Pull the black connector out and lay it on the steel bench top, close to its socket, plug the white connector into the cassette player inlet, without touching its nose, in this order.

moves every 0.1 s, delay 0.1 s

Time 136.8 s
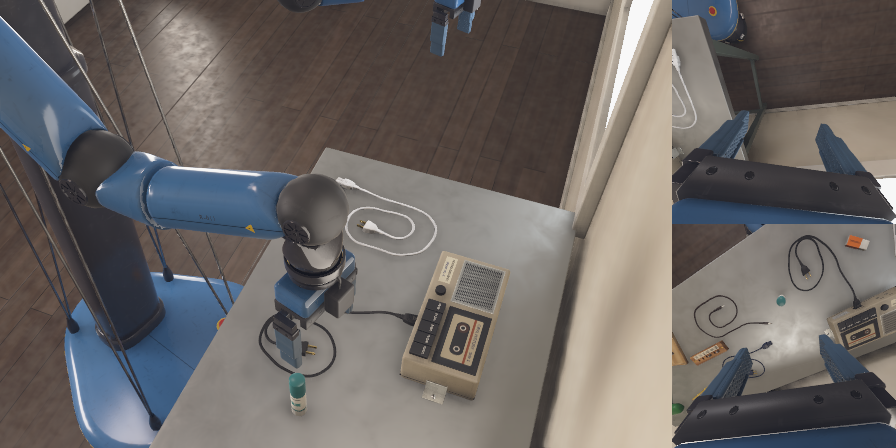C548 R494694376500600500561500579094e425655411 L558710564500600500561500579094e483664540

hold
B502499504
B507495513
L500500500 B514490524
B520485535
B525482544
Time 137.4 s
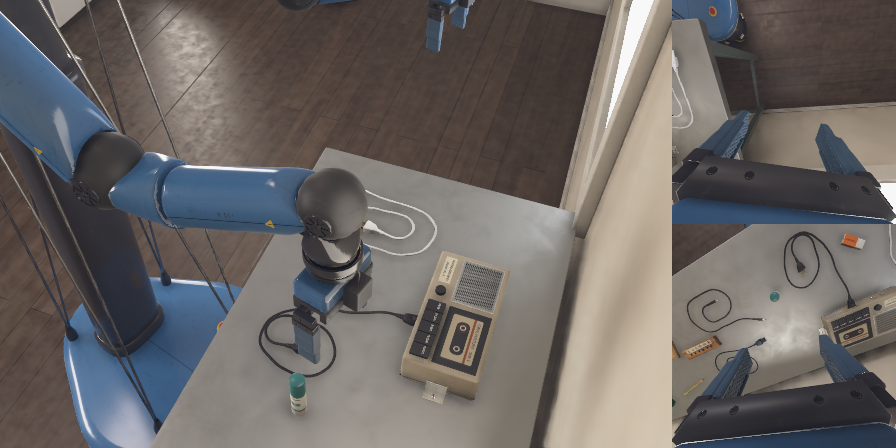C548 R501693378500600500557500582094e429655409 L555710569500600500557500582094e482664540

B529480551
B531480554
B530480554
B528481551
B525483545
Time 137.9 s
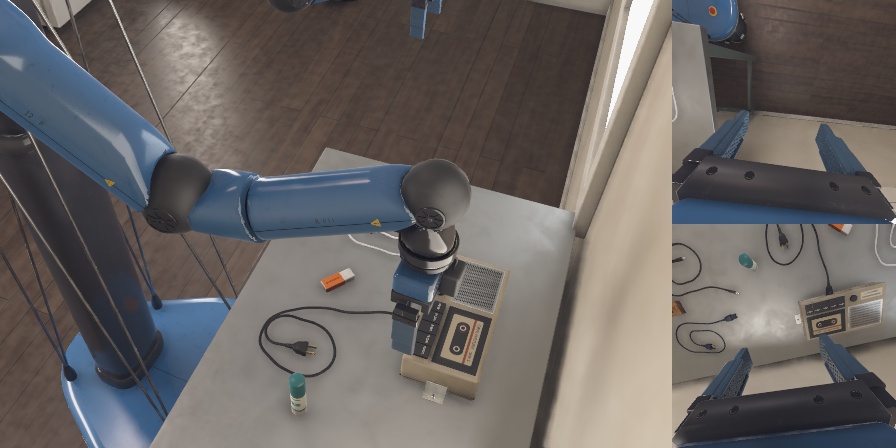C548 R529694383500600500540500592094e451654401 L545710581500600500540500592094e479664539

B521486536
B514490526
B507494514
hold
hold
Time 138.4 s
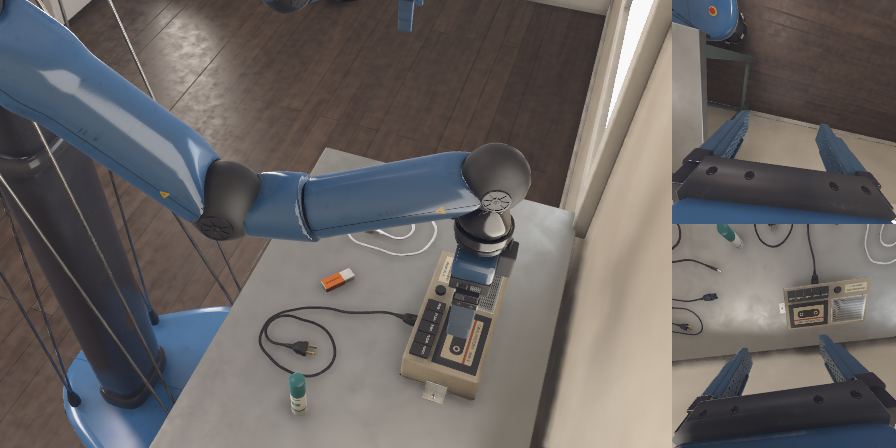C548 R543694389500600500530500595094e466654399 L539711587500600500530500595094e476664539

hold
hold
hold
hold
R500500499
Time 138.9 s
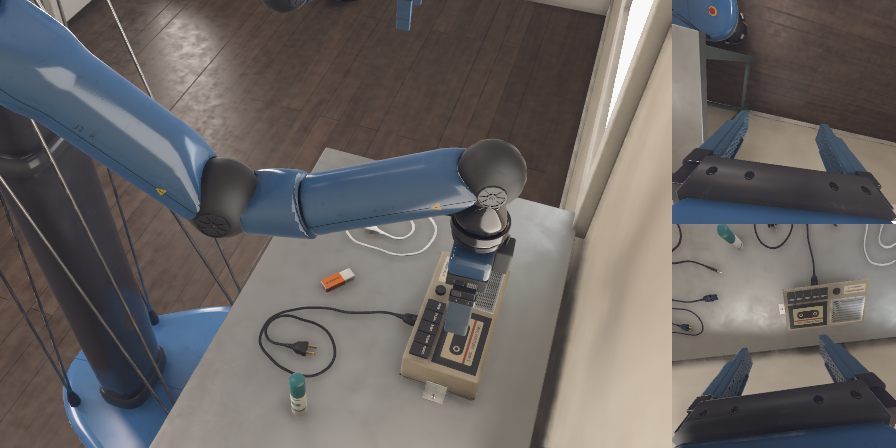C548 R543694389500600500530500595094e466654399 L538710587500600500530500595094e476664539

hold
hold
R499500501500500500460 L499500500500499500460
R498504503500500500460 L498502496500495500460
R496509507500500500460 L496504490500490500460
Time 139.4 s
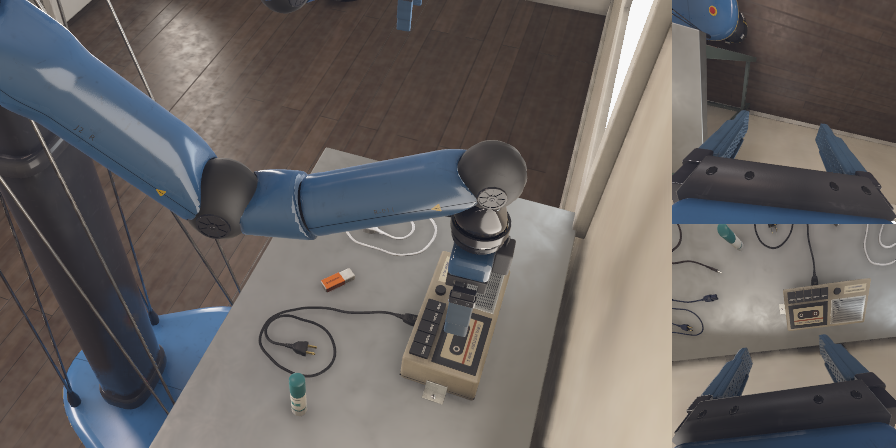C548 R542694389500600500530500595094e466655398 L538711587500600500529500596094e476664539

R493518513500501500500 L492508480500481500500
R490527519500501500463 L489511472500473500462
R487533524500501500500 L486514466500466500500
R485536527 L485515463500462500500
R484538528500502499500 L484516461500461500500
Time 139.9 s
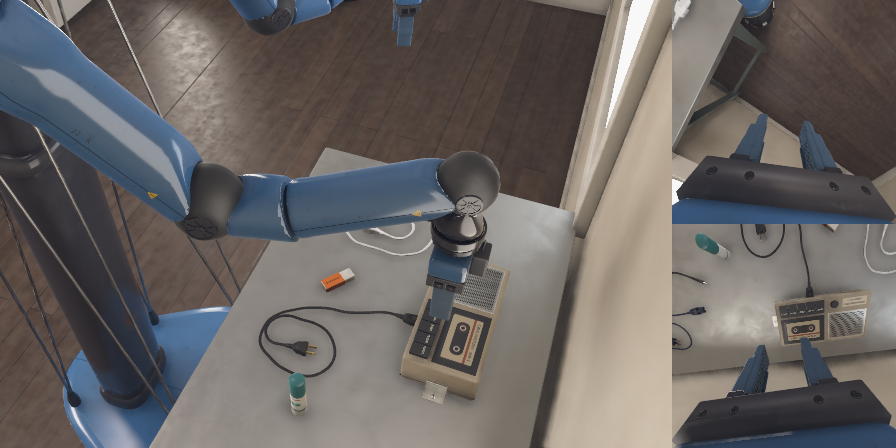C548 R537708399500600500532500595046e460660402 L533716573500600500481500598046e469670531

R485539528 L484517461500460500500
R486539528500501500500 L484517461499460500500
R486538528500501500500 L484517461499460500500
R486536526500502500500 L484517462500460500500
R487535524 L484517461500460500500
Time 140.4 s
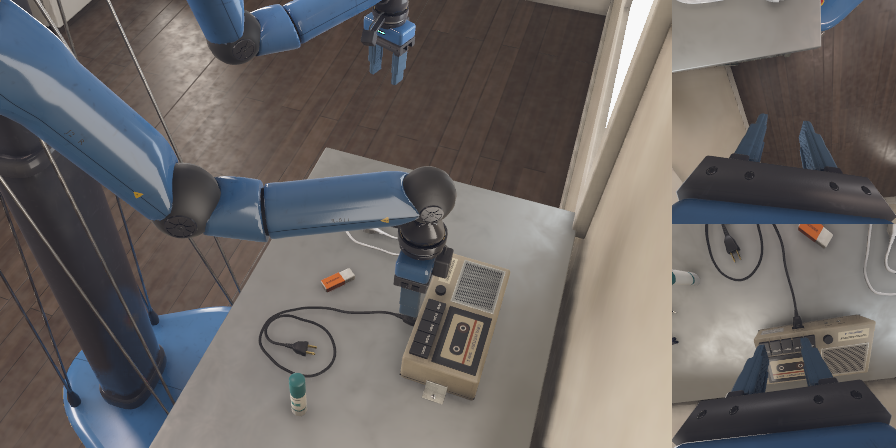C548 R529729414500600499534501594046e450666409 L524726552500600500419500559046e455677518

R490530519 L484516461499460499500
R492525514501501499500 L485516461499460499500
R495517509 L484516461499460500500
R497510505 L484517461500460500500
R499503502500500500500 L485517461500460500500
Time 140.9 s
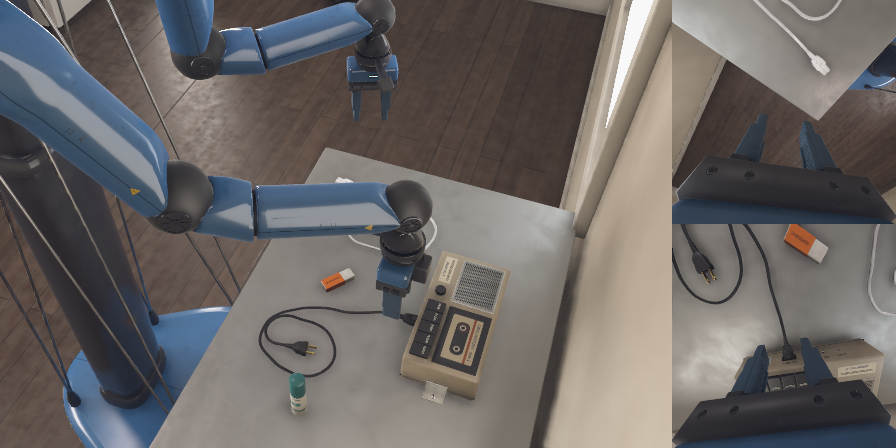C548 R525743423500600500536500593046e447668412 L516735530500600500401500487046e440679510

L485517462499460500500
L485519465499461500500
R500500500 L487521470499463500500
L491521477500469499500
L494520485500475499500
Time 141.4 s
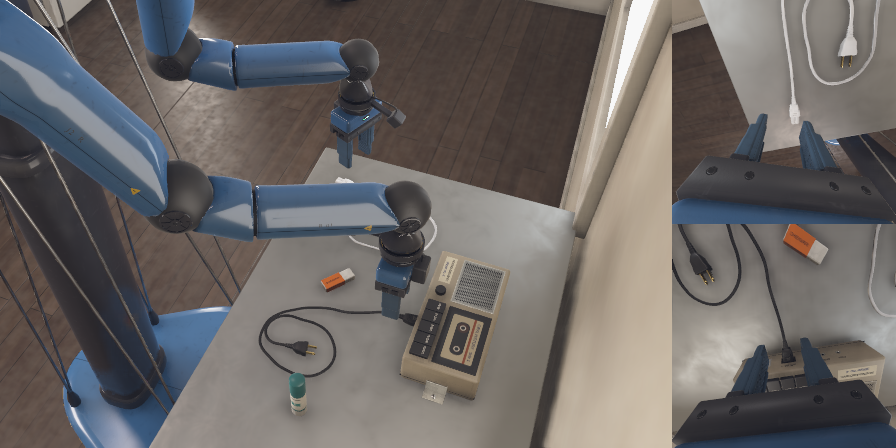C548 R525744423500600500536500593046e447668412 L508746511500600500434500425046e429678508

L496515491499483500500
L498509495499490500500
hold
L500500499500499500500
hold
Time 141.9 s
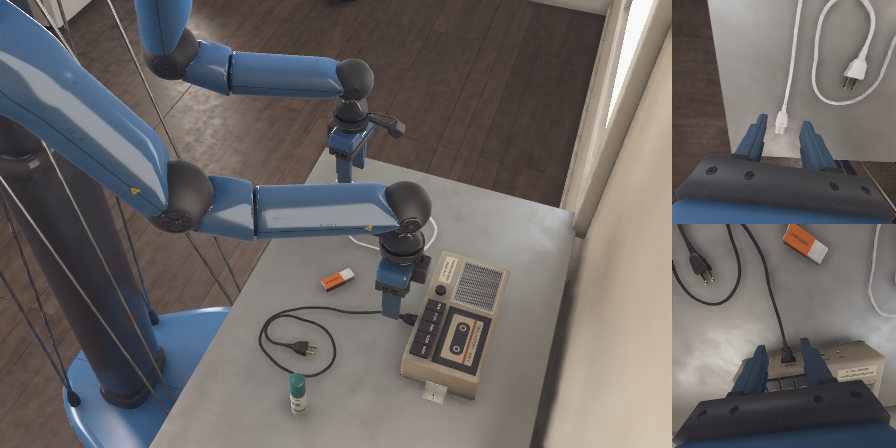C548 R525744423500600500536500593046e447668412 L507751508500600500453500412046e428678509

hold
L500500500
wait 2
R503503499500500500490 L500504501500500500490
R507508497 L499508501
R511513495 L499513501500501500500
R513516495 L500516501
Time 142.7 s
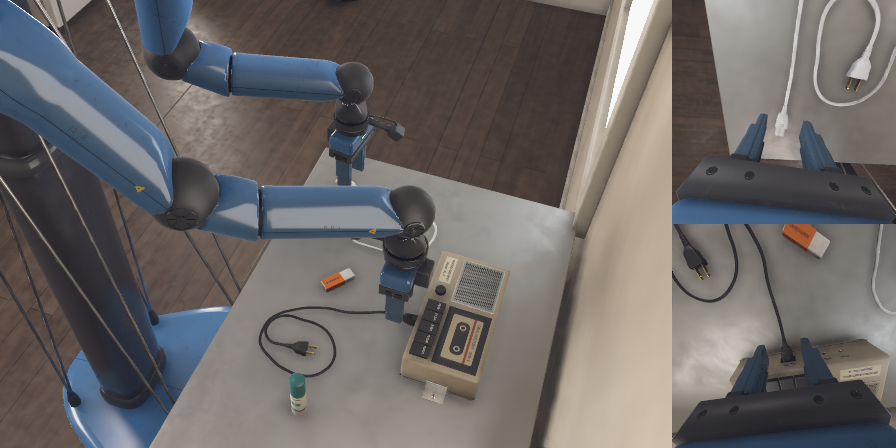C548 R527746422500600500536500593046e449667412 L507754508500600500453500412041e429678509

R510515497500499500500 L500515501
R505513498 L500512501
R501510499 L499509500
R500507500 L499507500
R499504500
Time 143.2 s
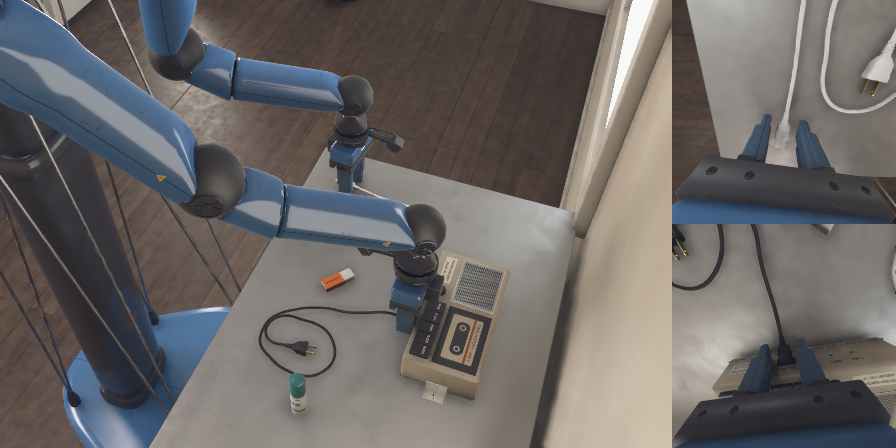C548 R530753421500600500535500594036e458661412 L507761508500600500452500412036e430679509

hold
hold
R501500500500500500464 L500501500500501500464
hold
L500501500500500500500
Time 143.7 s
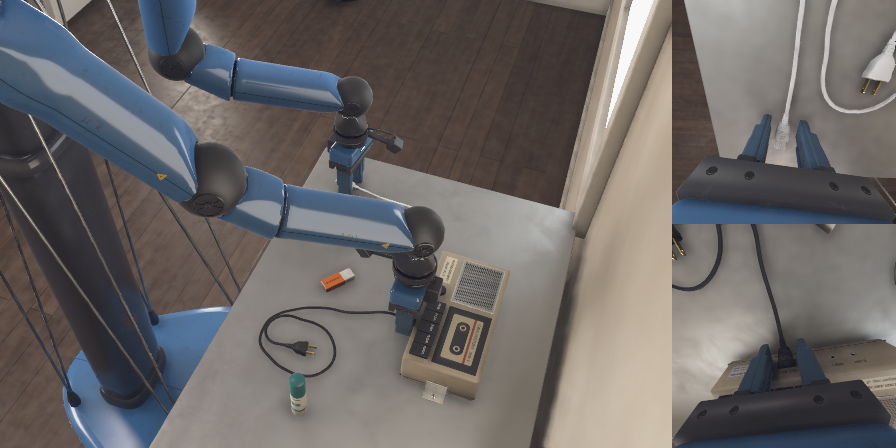C548 R530754421500600500535500594035e459660412 L507761508500600500452500412036e430679509

hold
hold
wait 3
R497500501
R494500502
R490500504
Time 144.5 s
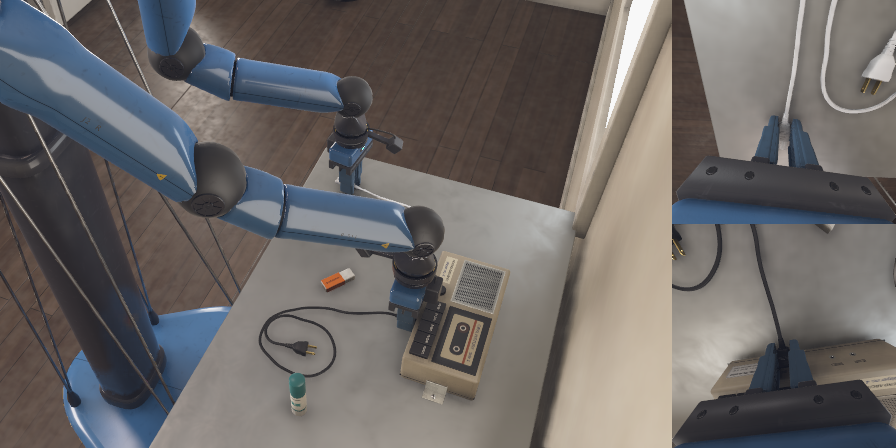C548 R530754421501600500535500594018e458661412 L507761508500600500452500412018e430679509

R486500505
R484500506
R485500506
R490500504
R494500502
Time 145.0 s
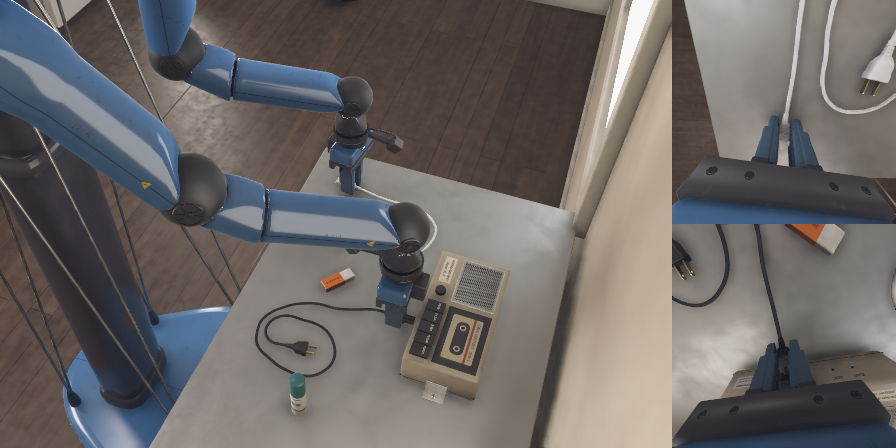C548 R524754423500600500535500594018e451665413 L507761508500600500452500412018e431679509

R496500501
R499500501
hold
hold
hold
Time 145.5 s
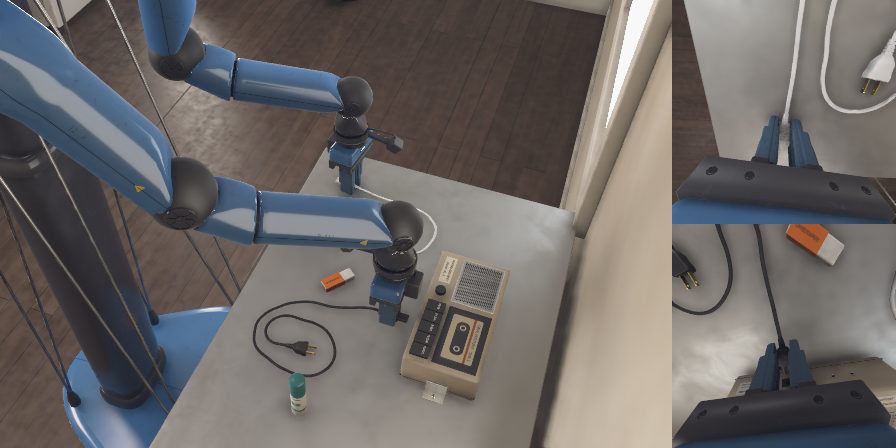C548 R523754424500600500535500594018e449667413 L507761508500600500452500412018e430679509

hold
hold
R498501495
R494503489
R490506482
R488508478
